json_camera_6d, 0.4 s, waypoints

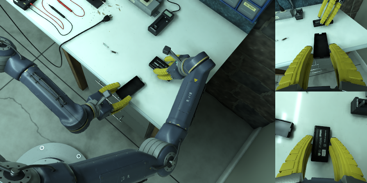R 107 -101 1161, -46 -6 88, 65 -70 30, 52. L -61 8 1106, 65 -37 67, 65 72 -24, 51. Camera 1063, 4 -35 -94
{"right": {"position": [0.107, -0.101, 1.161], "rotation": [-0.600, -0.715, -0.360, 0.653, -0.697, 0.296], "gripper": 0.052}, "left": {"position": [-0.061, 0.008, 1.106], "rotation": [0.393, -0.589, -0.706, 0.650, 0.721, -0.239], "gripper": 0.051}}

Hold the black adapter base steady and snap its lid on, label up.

{"right": {"position": [0.107, -0.101, 1.162], "rotation": [-0.600, -0.715, -0.360, 0.653, -0.697, 0.296], "gripper": 0.043}, "left": {"position": [-0.061, 0.008, 1.107], "rotation": [0.390, -0.591, -0.707, 0.647, 0.721, -0.246], "gripper": 0.041}}
